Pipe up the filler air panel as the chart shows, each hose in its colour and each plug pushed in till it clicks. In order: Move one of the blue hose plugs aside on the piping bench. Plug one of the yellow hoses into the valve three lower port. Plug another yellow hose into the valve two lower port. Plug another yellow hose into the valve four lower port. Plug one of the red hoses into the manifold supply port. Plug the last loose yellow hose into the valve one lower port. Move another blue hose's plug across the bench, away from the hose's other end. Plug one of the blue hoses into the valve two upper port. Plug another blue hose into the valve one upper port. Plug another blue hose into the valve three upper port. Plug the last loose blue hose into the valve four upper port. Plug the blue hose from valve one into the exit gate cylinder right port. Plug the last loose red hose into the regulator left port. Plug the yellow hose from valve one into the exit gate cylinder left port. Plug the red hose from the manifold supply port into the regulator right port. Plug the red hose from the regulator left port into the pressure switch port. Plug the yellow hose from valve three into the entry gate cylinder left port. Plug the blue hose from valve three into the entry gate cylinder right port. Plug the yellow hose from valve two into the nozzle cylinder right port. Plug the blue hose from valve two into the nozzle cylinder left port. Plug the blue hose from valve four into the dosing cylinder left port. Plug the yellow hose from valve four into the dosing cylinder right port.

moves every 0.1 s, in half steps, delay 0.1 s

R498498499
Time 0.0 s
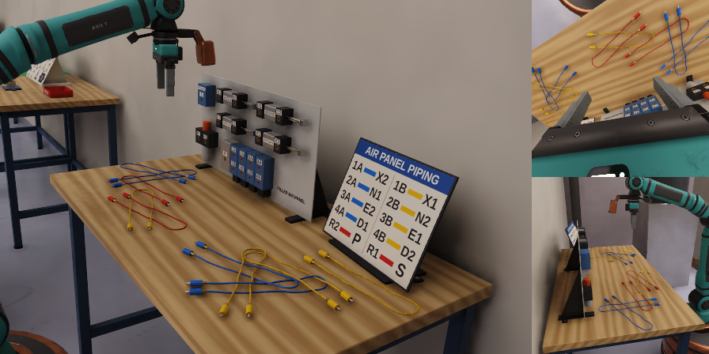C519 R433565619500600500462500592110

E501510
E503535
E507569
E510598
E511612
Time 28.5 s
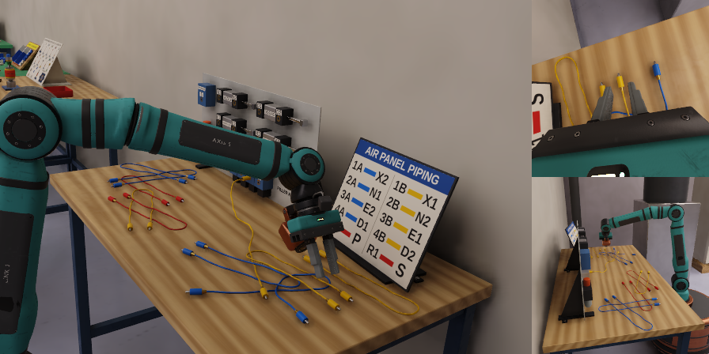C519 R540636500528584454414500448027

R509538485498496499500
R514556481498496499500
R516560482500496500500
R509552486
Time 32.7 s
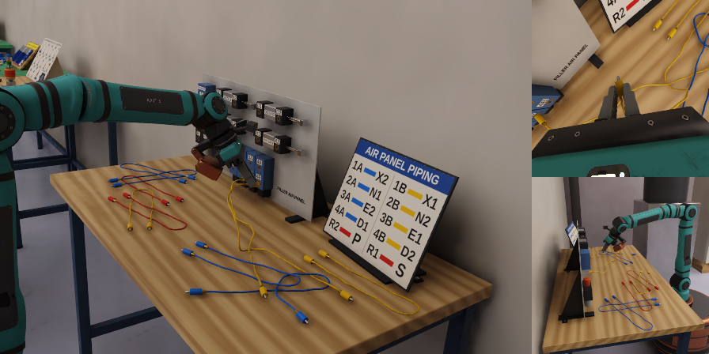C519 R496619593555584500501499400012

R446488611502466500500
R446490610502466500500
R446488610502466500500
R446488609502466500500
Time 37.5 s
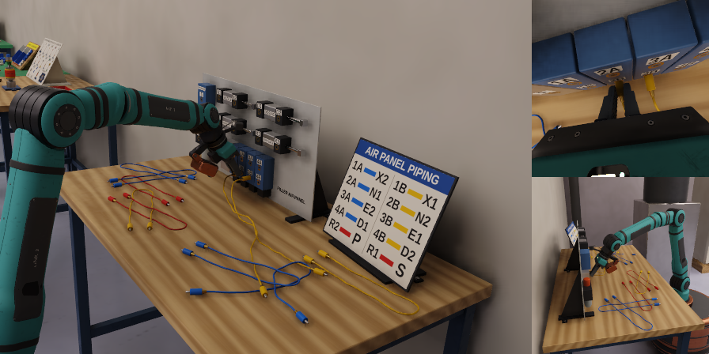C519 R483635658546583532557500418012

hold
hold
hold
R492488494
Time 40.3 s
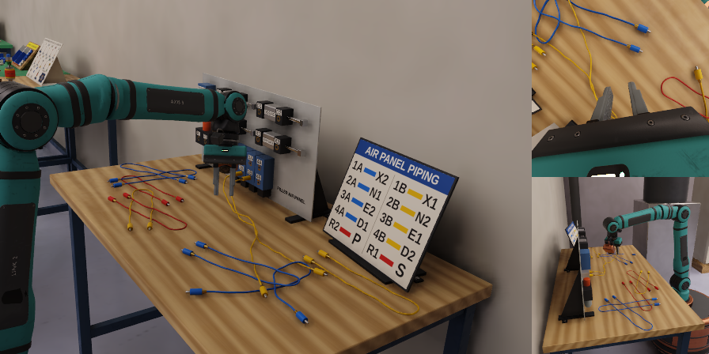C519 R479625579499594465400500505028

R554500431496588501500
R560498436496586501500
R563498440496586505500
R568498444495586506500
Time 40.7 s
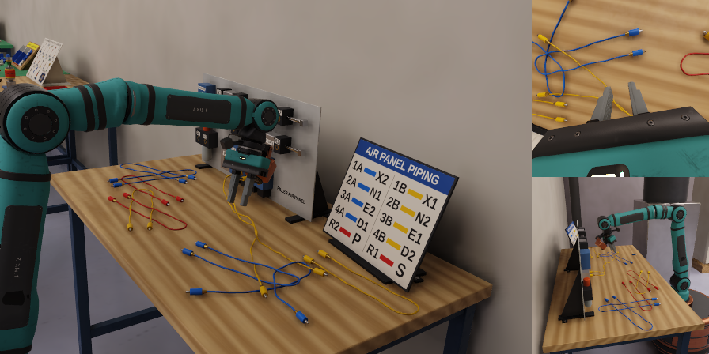C519 R488625566479593471419500558028

R573500447496584507500
R577498451495584506500
R579498456495582509500
R580500458496582509500
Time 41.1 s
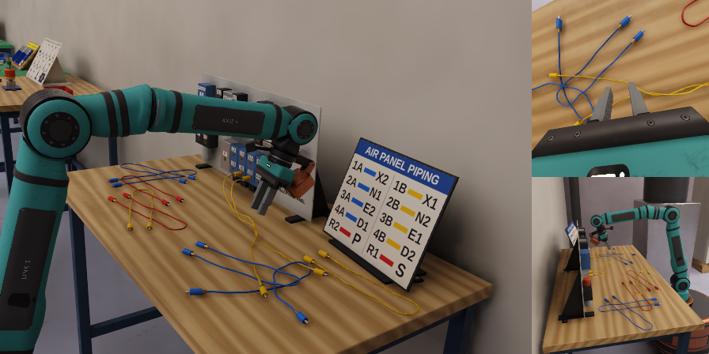C519 R502625557462591485462499592028

R581500459499582510500
R582500458501584510500
R582498459502584510500
R581498460503580510500
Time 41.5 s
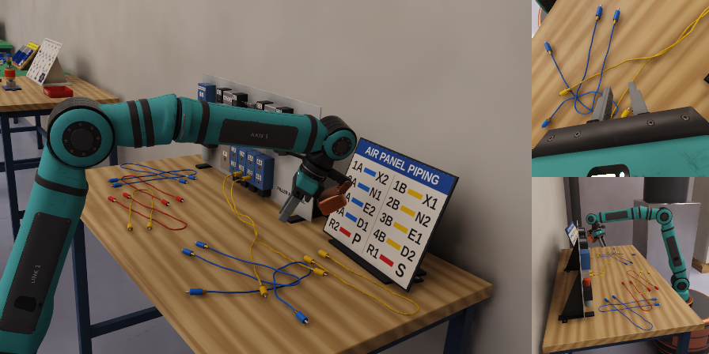C519 R518625549454588507515500599028

R576500461505576509500
R569510467505568507500
R555528472503558505500
R538544481502542503500
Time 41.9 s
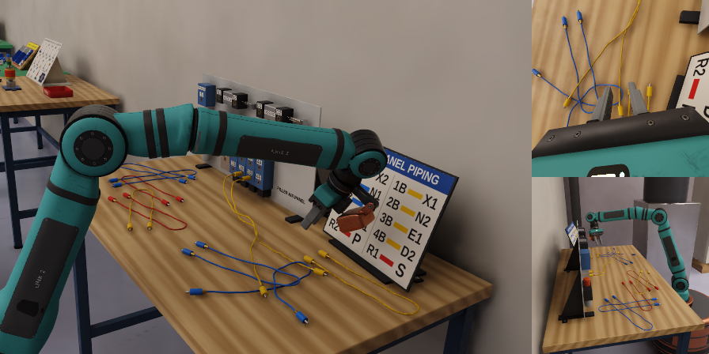C519 R532626542458585532561500580028

R520552490501524501500
R507540498
R499522501
hold
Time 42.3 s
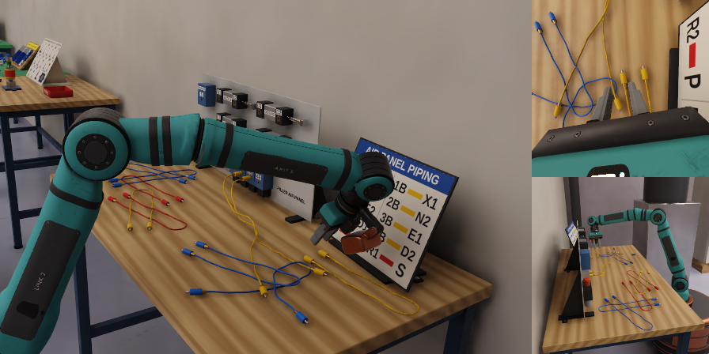C519 R538635539464584541575500566028

hold
hold
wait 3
R497498503
hold
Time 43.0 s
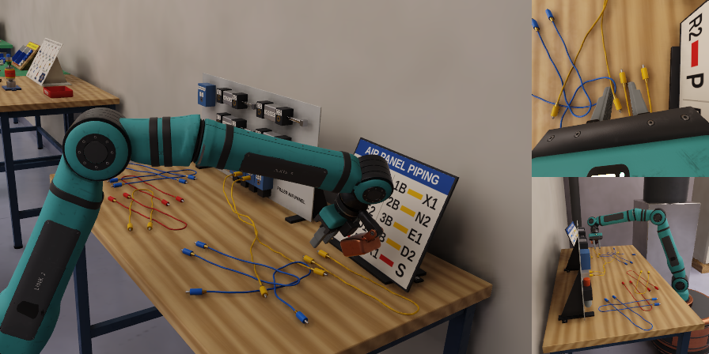C519 R538636539464584540575500566028

hold
hold
R489516512500502500491
R484536524
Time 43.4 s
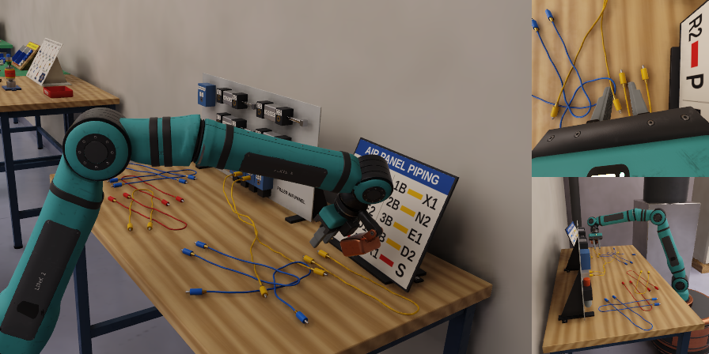C519 R538636540464584540575500566028

R479554532500504500500
R482560530501504498500
R484554521
R491542511
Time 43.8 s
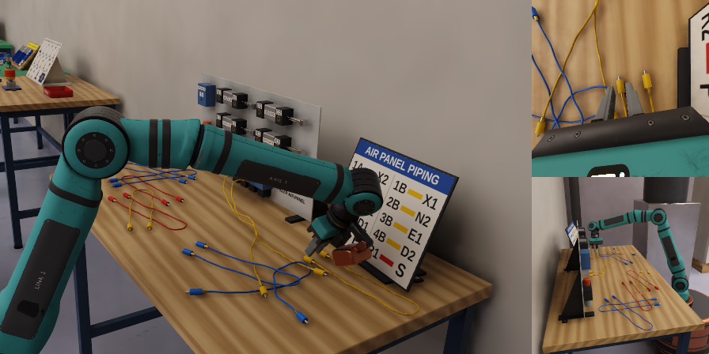C519 R535646545465584542576500565019

R496522505
hold
R497498500500500500500
R497496500500500500480
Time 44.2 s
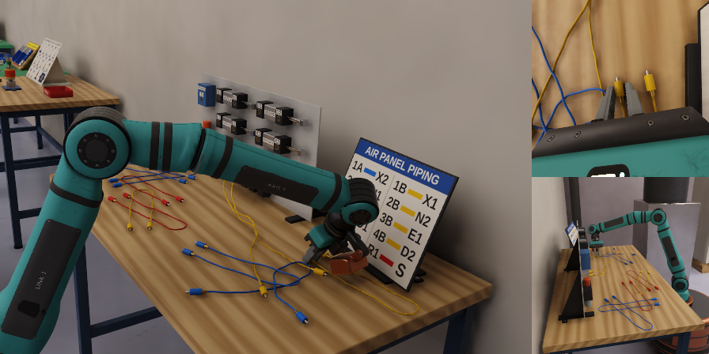C519 R534651546465584542576500564019

hold
hold
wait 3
R497478500
R497454500
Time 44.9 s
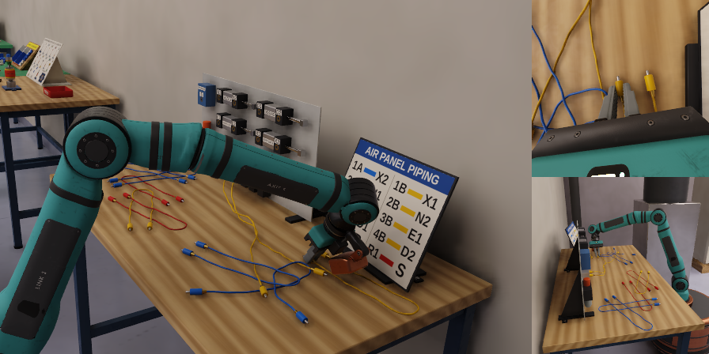C519 R534650546465584542576500565012

R494422500500496500500
R489406504498490499500
R477406509497476497500
R461416514496460496500
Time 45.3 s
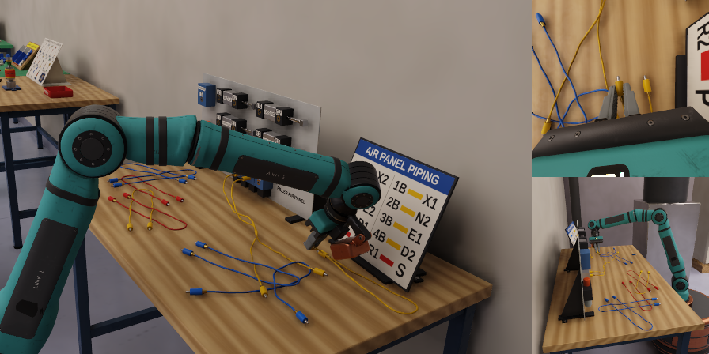C519 R534639546464584541575500566012

R445442517496442496500
R435464518495430494500
R431482521497422492500
R430486522497422490500
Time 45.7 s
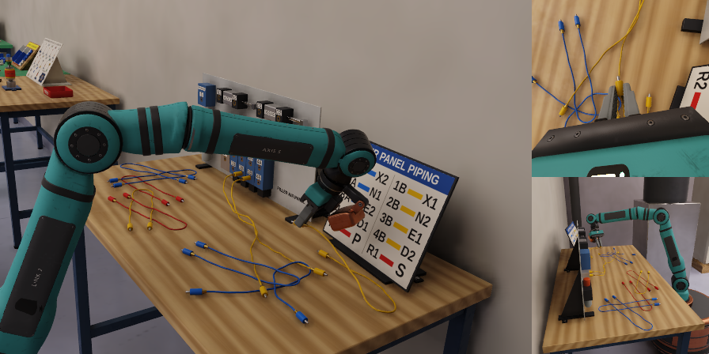C519 R525627549456586525549500587012

R428488521498422490500
R429488521497422490500
R430488520499422490500
R430490522502422490500
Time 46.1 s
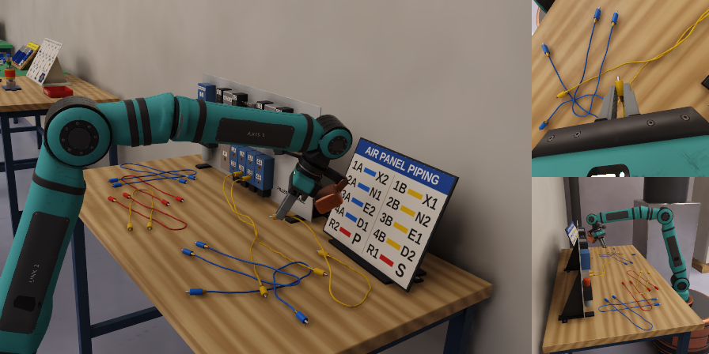C519 R512625553456590501501499600012

R431488522503422490500
R434488524504420491500
R438488527505420493500
R441488531505420496500
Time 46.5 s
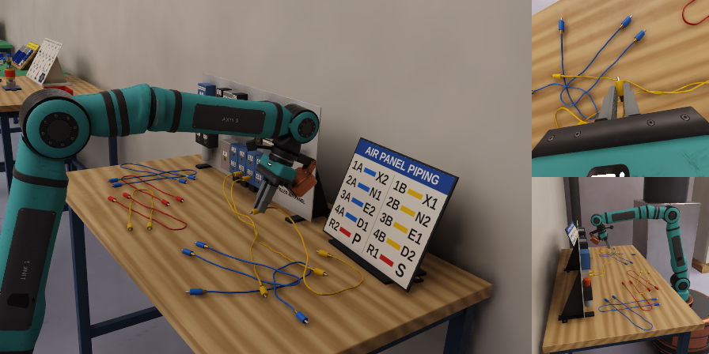C519 R500624557466592481451500587012

R445488534505418496500
R450488537504418496500
R455488540503418498500
R459490545502418499500
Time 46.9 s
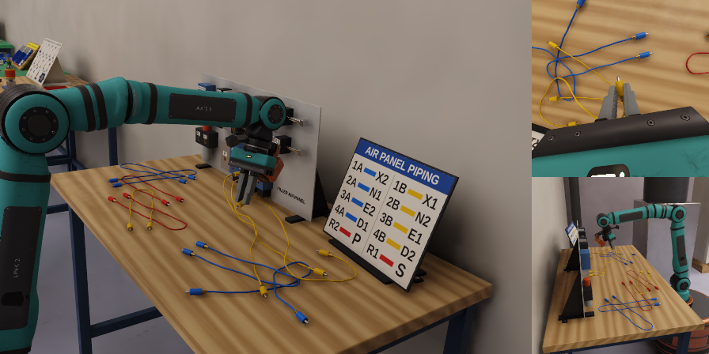C519 R489622563482594470414500550012

R466488549502416499500
R468490552500416500500
R474488554500418500500
R479488558498418500500
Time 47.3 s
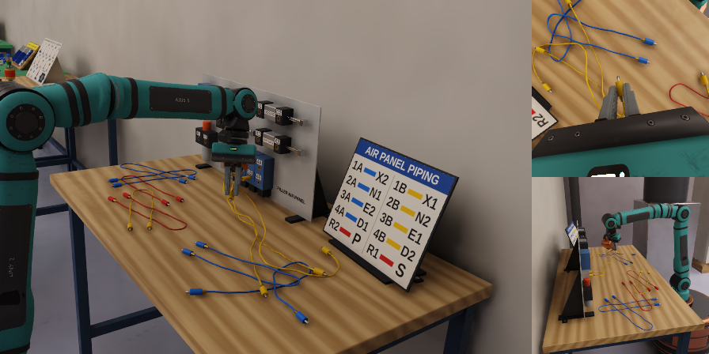C519 R483621571498594465400500505012

R485488560498418500500
R488488563497420497500
R493488565495420496500
R497488566494420494500
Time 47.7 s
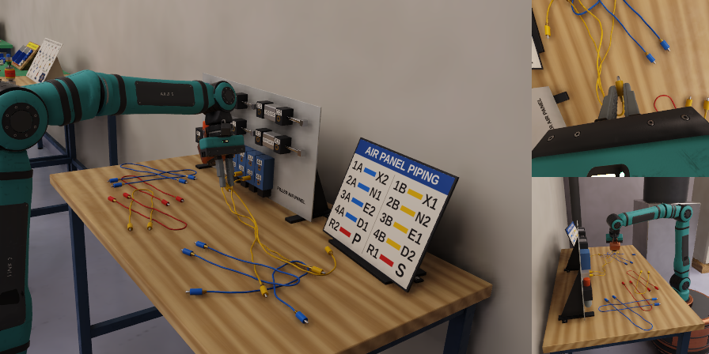C519 R480619583517593468411500453012

R502490568495422493500
R504490571496422493500
R506488572498422491500
R508488571499422489500
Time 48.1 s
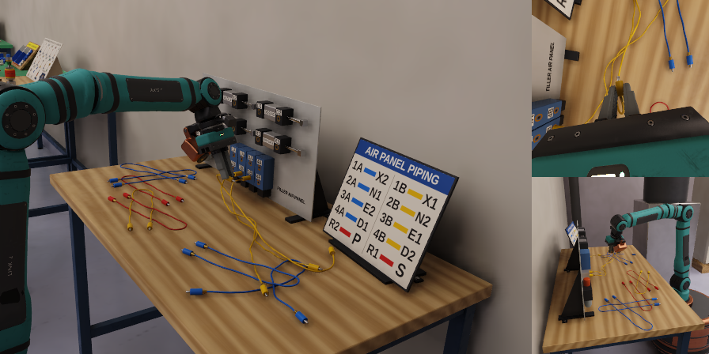C519 R480617597536591479451499413012

R507488571500424489500
R507488573501424489500
R508488574503424490500
R509490572504424490500
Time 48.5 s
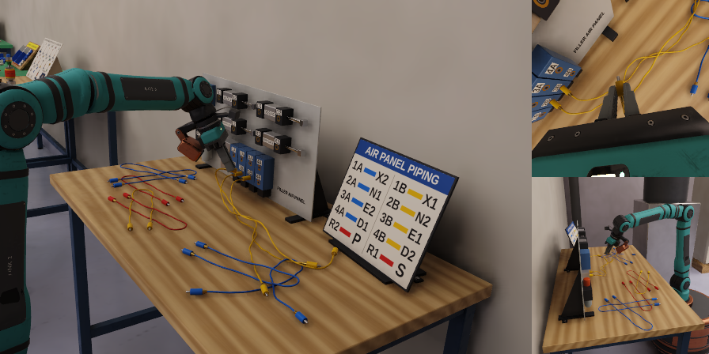C519 R481615611547588499499500400012

R511496568505426490500
R511508564504434493500
R518536556505450493500
R526566546504468496500
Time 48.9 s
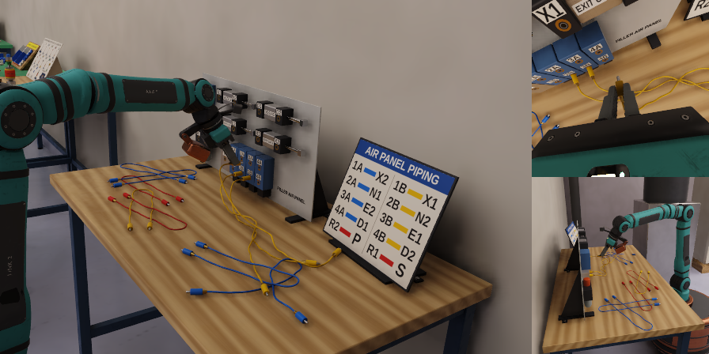C519 R483615625547585523544500410012

R532586533504484498500
R531590523
R526574515
R521554512
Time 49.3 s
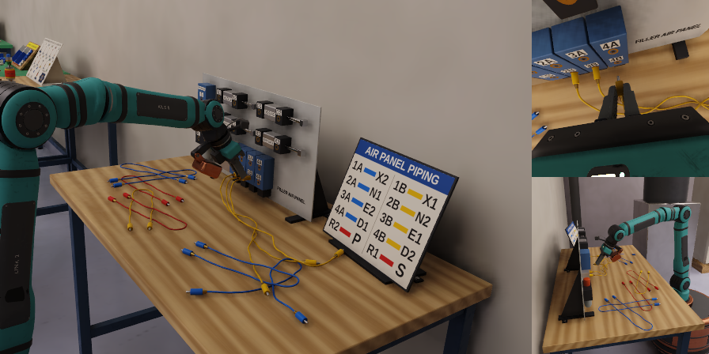C519 R489629632545584531557500418012

R513528506
hold
hold
hold
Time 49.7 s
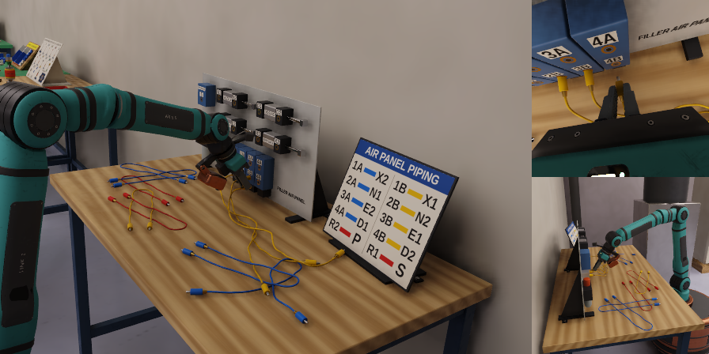C519 R491637634545584531557500418012

hold
hold
R501496496
hold
hold
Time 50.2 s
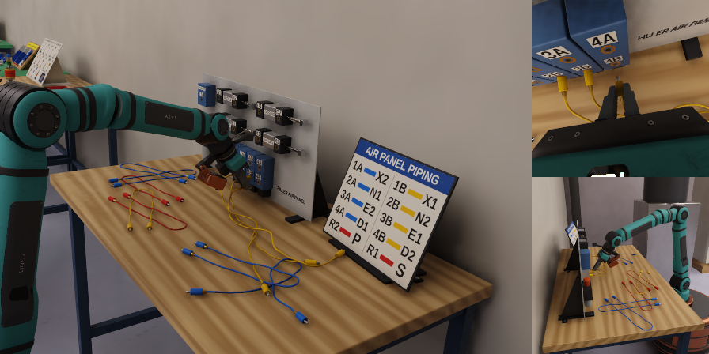C519 R492637634545584531557500418012

hold
R504492501
R510486502501500498500
R514484505
R511486505
